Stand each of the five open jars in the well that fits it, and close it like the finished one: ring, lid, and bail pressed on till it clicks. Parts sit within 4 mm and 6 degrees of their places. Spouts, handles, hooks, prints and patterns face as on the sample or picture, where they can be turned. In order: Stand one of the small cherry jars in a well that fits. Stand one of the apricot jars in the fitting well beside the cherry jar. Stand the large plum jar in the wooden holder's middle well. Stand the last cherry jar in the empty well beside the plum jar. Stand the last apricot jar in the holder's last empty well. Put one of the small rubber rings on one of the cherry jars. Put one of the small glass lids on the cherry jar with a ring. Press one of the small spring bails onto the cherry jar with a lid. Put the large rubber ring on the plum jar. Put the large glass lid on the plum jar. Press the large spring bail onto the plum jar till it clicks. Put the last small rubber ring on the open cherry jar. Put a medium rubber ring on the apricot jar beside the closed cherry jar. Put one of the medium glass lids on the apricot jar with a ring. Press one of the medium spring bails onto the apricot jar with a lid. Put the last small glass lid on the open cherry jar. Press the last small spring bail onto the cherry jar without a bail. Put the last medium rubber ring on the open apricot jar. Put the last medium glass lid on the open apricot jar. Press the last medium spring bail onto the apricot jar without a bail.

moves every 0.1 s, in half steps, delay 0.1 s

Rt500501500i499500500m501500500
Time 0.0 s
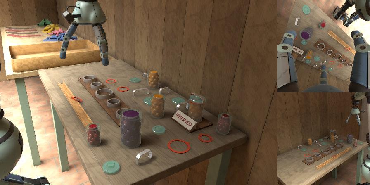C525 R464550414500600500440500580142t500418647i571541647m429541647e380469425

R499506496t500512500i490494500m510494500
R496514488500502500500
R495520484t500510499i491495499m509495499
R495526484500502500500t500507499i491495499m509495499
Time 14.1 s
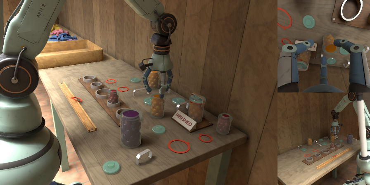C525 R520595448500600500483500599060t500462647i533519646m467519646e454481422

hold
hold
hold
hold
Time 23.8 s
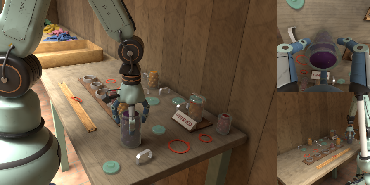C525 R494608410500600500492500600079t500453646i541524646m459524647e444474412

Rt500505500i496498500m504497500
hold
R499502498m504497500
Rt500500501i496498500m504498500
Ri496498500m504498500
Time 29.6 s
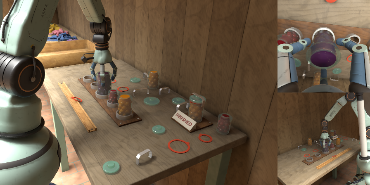C525 R459604500500600501491500600079t500452646i540524646m459524647e438481441

R502440496t500505500i496497500m504498500
R514430489500504500500t500505500i496497500m504498500
R534428479500508500500t500505500i496497500m504497500
R564452465498512501500t500505500i496497500m504497500
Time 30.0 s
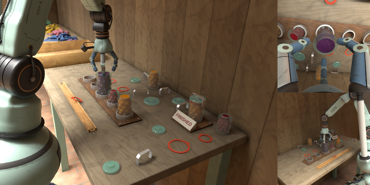C525 R461591498501600501493499600077t500453646i540523646m459524647e435477434

R585482453498514501500i496497500m504497500
R593500447500514500500t500502500i497498500
R593502445499514498500t500511498i486492497m515492497
R595502443499516498500t500506499i492496498m508496498
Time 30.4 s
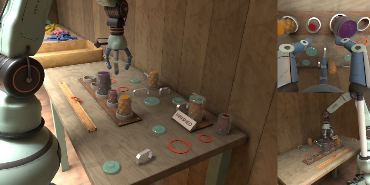C525 R479586488500600501503499600068t500457646i536520646m463521647e437475428

R595504446499518498500t500516496i481490494m519490494
R596506445499518498500t500495502i507504502m493504502
R598504444499518498500t500493502
R596502445499518498500m488507503
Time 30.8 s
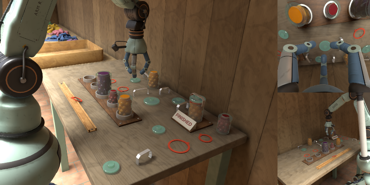C525 R503587474500600501518500598055t500463646i530517646m470518646e446478427

R593502447499518498500
R595504446499520498500
R596504445499520498500
R595504446499518498500
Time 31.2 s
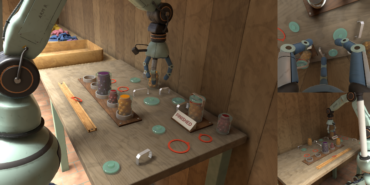C525 R521588463500600500530500595065t500459647i535520647m465520647e453481427

R596502445499518498500
R596502445499520498500
R592504446499520498500
R592504446499518498500
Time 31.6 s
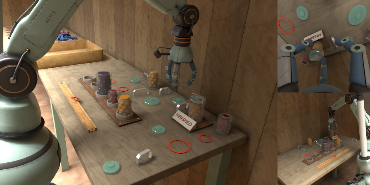C525 R541588451499600500544500590066t500459647i535520647m465521647e465489425

R595504446502518499500
R596504445502518499500
R597504442499516498500
R592508446499514498500
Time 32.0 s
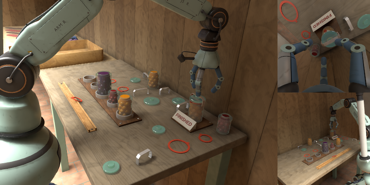C525 R562589439499600501555500583066t500459647i535520647m465521647e479500422

R590516450499514498500
R573542460499514498500
R551566471500512497500
R526564485500510497500
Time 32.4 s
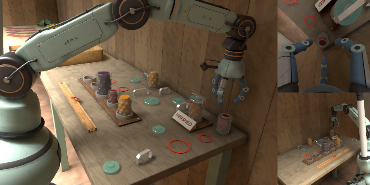C525 R580598428499600500564500576066t500459647i535520647m465521647e495523417

R508546497
R501524502
hold
hold
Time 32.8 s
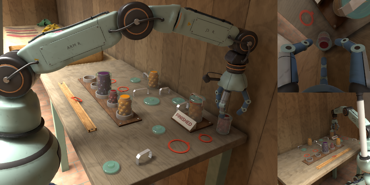C525 R581604428500600500566500575066t500459647i535520647m465521647e496525417

hold
hold
R498510501
R498520504
R498530504
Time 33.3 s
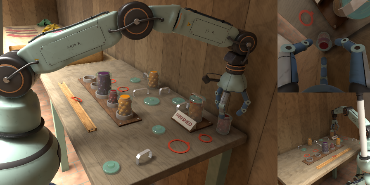C525 R581606428500600500566500575066t500459647i535520647m465521647e496526417

R500536503t500505500i495498500m504497500
R500536500
R502532499501502502500t500505500i495498500m504497500
R500522500t500504499i495497499m505497499
